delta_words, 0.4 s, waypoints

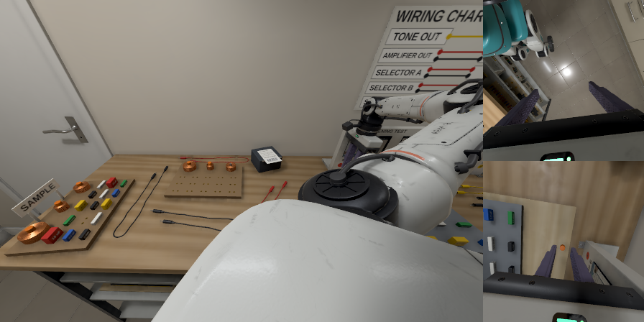R 449 415 539, -1 100 0, 3 0 100, 36. L -324 214 -299, 0 100 0, -43 0 -90, 128. Base. Head -64 35. Camera 1357, 0 57 82, 100 0 0

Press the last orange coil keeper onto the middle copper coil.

R right 10 down 23 near 1 tipaway 0 L right 0 B500500500 E500500
